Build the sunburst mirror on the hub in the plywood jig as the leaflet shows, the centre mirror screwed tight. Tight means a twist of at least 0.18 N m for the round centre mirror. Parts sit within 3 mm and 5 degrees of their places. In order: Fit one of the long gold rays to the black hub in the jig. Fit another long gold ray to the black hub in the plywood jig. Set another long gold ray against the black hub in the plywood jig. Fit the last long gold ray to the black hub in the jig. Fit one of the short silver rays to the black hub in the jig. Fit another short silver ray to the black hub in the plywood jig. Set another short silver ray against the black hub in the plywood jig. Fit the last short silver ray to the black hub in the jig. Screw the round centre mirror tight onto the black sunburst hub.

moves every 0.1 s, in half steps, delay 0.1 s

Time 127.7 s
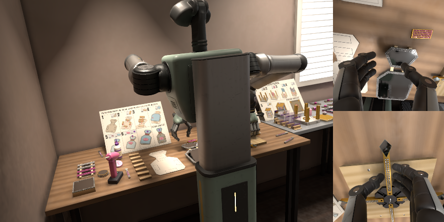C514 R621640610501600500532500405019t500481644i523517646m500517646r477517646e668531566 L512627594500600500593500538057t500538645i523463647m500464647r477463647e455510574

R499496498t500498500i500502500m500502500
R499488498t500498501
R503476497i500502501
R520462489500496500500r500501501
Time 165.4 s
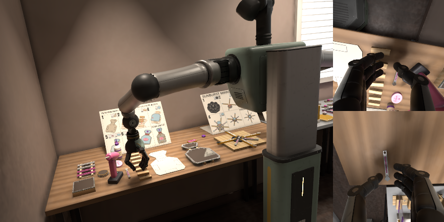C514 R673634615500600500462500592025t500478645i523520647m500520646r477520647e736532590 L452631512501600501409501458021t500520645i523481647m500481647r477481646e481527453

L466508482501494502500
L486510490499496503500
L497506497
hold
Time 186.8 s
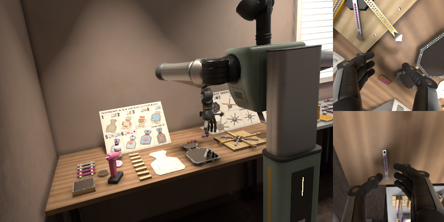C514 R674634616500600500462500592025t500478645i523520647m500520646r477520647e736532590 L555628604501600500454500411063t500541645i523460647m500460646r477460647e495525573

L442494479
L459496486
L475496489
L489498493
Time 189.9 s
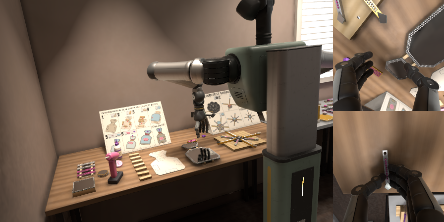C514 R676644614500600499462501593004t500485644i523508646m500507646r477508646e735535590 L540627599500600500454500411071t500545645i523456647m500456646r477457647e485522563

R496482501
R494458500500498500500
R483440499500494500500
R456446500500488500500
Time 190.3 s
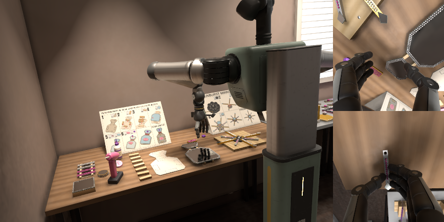C514 R675638615500600499461500592004t500486644i523508646m500507646r477508646e736533590 L540627599500600500454500411071t500545645i523456647m500456646r477457647e485522563

R430460505500478500500
R410478509500472500500e438520578
R402492510500470500500e422516588
R400498510500468500500e412504589
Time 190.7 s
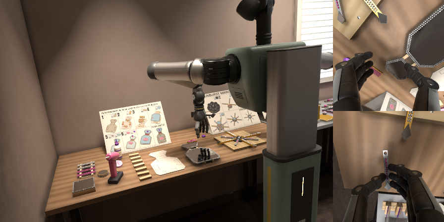C514 R659631616499600500446500584004t500486644i523508646m500507646r477508646e729535599 L540627599500600500454500411071t500545645i523456647m500456646r477457647e485522563

R399498509500468500500e400492586
R401498508500470500500e394478580
R401498508500470500500e395478569
R400498510500468500500e391476560
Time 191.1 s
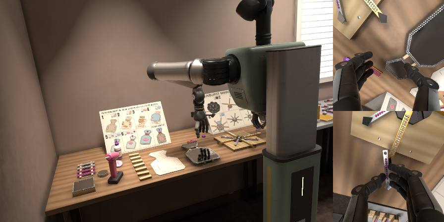C514 R637631619500600499428500570004t500486644i523508646m500507646r477508646e709534618 L540626599500600500454500411071t500545645i523456647m500456646r477457647e485522563

R404500509500468500500e393486547
R410498509503472501500e406494534
R422500507501476502500
R441506505501480502500i500487494
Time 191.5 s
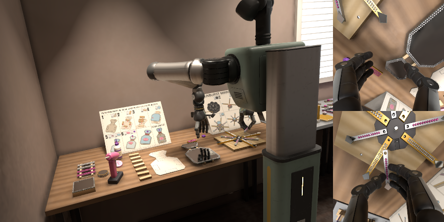C514 R619631621500600500416500554004t500486644i523508646m500508646r477508646e686530628 L540627599500600500454500411071t500545645i523456647m500456646r477457647e485522563

R456512502500486500500
R477514501500492500500
R490514501
hold
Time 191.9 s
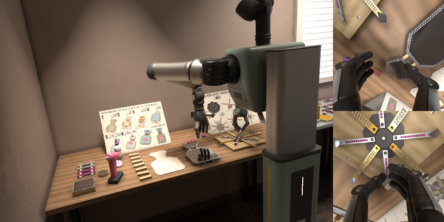C514 R609634622500600499410501544004t500486644i523508646m500507646r477508646e676532630 L540627599500600500454500411071t500545645i523456647m500456646r477457647e485522563

R501502497
hold
hold
hold
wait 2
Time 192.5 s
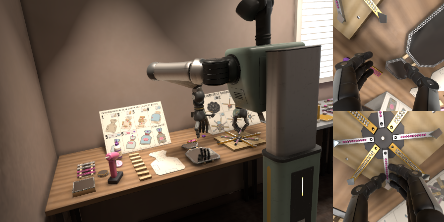C514 R609635622500600499410500544004t500486644i523508646m500507646r477508646e675533630 L540627599500600500454500411071t500545645i523456647m500456646r477457647e485523563

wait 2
R501504497500498500500
R501510497499496503500
R501512497499496503500
R501510497
R501506497500498500500
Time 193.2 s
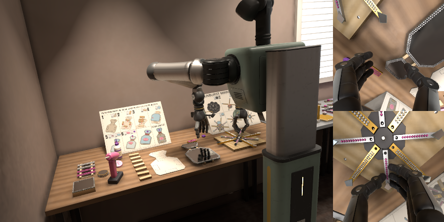C514 R609636622499600499409500542004t500486644i523508646m500507646r477508646e676534630 L540627599500600500454500411071t500545645i523456647m500456646r477457647e485523563

hold
R501498497
hold
hold
hold
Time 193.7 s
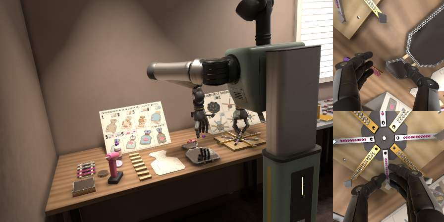C514 R609638622499600498409500541004t500486644i523508646m500507646r477508646e676535630 L540627599500600500454500411071t500545645i523456647m500456646r477457647e485523563

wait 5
R501502497
R501504497
R499506498
R500506500498500501500
R502508499
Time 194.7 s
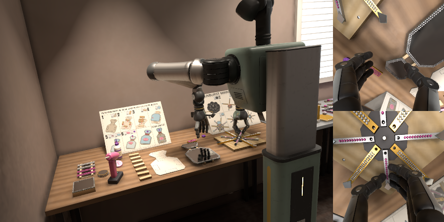C514 R609638622499600498409500541004t500486644i523508646m500507646r477508646e676535630 L540627599500600500454500411071t500545645i523456647m500456646r477457647e485523563

R501508497
R501506497
hold
Rt500524488i500486493m500487494
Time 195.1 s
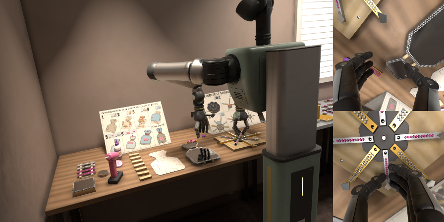C514 R609640622499600498409500541004t500486644i523508646m500507646r477508646e676536630 L540627599500600500454500411071t500545645i523456647m500456646r477457647e485523563

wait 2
R501500497t500512495i500493497m500493497r500495498
R501498497t500501500i500500501m500499500r500499500
Rt500499500i500501500m500501500r500501500
R501498497
Rt500500499i500501499m500501499r500501499
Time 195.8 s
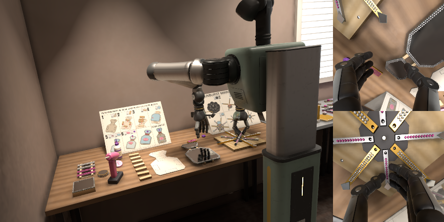C514 R609640622499600498409500541006t500484645i523509647m500508646r477508646e676536630 L540627599500600500454500411071t500545645i523456647m500456646r477457647e485523563

R500496500t500499500m500501500r500501500
Rt500496500i500505500m500506500r500506500
Rt500494500i500508500m500509500r500509500
R501500497r500508500
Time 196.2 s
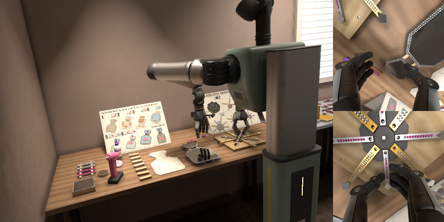C514 R609639622499600497409500541009t500483645i523510646m500510646r477510646e676536630 L540627599500600500454500411071t500545645i523456647m500456646r477457647e485523563

Rt500498500
Rr500502501
Rt500502500
R501492497 L494500496500502500500
R502480499 L485500492
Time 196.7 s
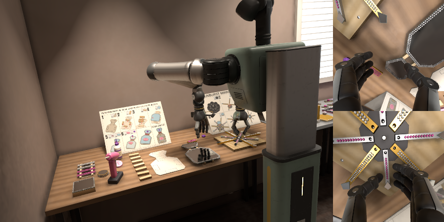C514 R609640622499600497409500541022t500478645i523518646m500518646r477519646e676536630 L540627599500600500454500411071t500545645i523456647m500456646r477457647e485523563

R514466504 L465500484500504500500
R535454509e537464496 L443500475500508500500
R561456518502500499500 L424500469500510500500
R585470528 L409500463500512500500e450492422
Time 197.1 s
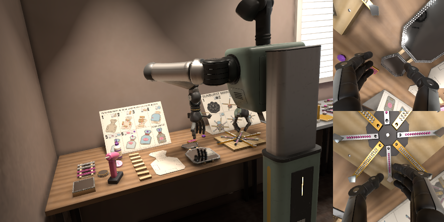C514 R613633623499600498409500541021t500480645i523518646m500518646r477519647e681531629 L533627596500600500451500413071t500545645i523456647m500456646r477457647e480522557

R599484532 L402500461500512500500e452488415
R602490533501502497500 L403500463500512500500
R603490535 L401502462500514500500
R599492532 L400504460500514500500
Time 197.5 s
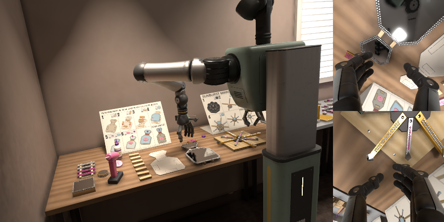C514 R632629630499600499409500542021t500480645i523518646m500518646r477519647e699527623 L512627588500600500443500418071t500545645i523456647m500456646r477457646e470521539

R588490529502500499500 L401502462501512502500
R573492524 L398500460501512502500
R553494518 L401500462500512500500
R534496512 L399502462500514500500e493500437
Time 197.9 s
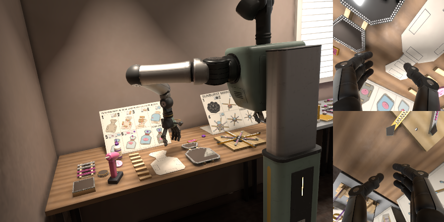C514 R650627636500600499409500542021t500480645i523518646m500518646r477519647e715526614 L493628581500600500436500423071t500545645i523456647m500456646r477457646e464522519

R518498504e507496496 L399504462501514502500
L401502462501512502500
L401502462500512500500
L399502462500514500500
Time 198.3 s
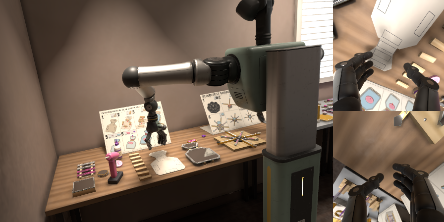C514 R656627638500600499409500542021t500480645i523518646m500518646r477519647e718525611 L468629571500600500428500431071t500545645i523456647m500456646r477457647e463523506

L401500462501514502500
R502498499 L401500462501512502500
R502498499 L400502460499512503500
L401502462499514503500
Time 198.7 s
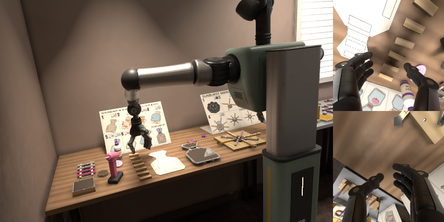C514 R656627638500600499409500542021t500480645i523518646m500518646r477519647e718525611 L446629563501600500422501438071t500545645i523456647m500456646r477457646e463524499

L401502462501514502500
L399502462500512500500
L401500462501512502500
L402502461501512502500
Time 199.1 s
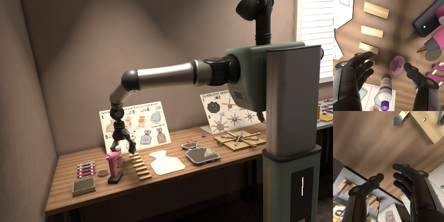C514 R656627638500600500409500542021t500480645i523518646m500518646r477519647e718525611 L424630554501600500416501446071t500545645i523456647m500456646r477457647e463525501

L404502460498512501500
L407504462498512501500
L418502456501512502500
L440500442501510504500
